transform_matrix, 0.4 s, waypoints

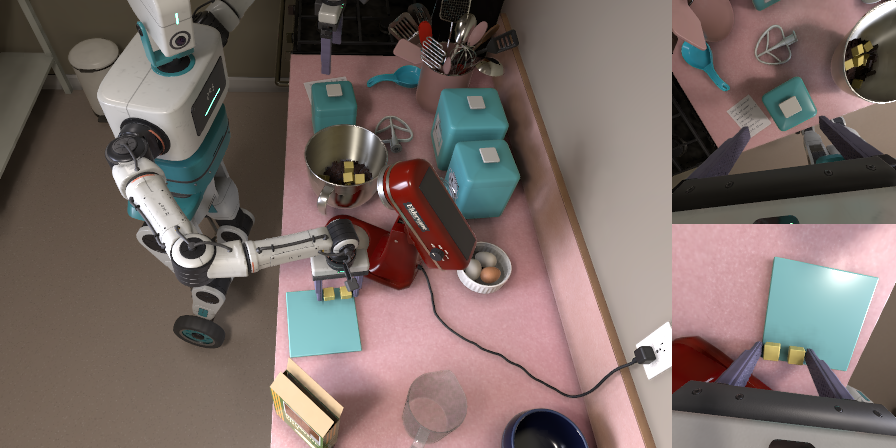R 546 -311 22, 0 0 -100, -94 -35 0, 81. L 390 288 268, 0 0 -100, 0 -100 0, 128. Base. Camera 634 -901 1186, -10 56 -82, 98 22 3
right matrix: 0.351 -0.937 -0.001 0.546 -0.937 -0.351 0.001 -0.311 -0.002 0.000 -1.000 0.022; gripper: 0.081
left matrix: 1.000 0.002 0.000 0.390 0.002 -1.000 -0.001 0.288 0.000 0.001 -1.000 0.268; gripper: 0.128
base: 0.000 0.000 0.000

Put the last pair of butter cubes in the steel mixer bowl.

right matrix: 0.342 -0.940 0.000 0.546 -0.940 -0.342 0.002 -0.311 -0.002 -0.001 -1.000 0.022; gripper: 0.049
left matrix: 1.000 0.002 0.000 0.389 0.002 -1.000 -0.001 0.288 0.000 0.001 -1.000 0.268
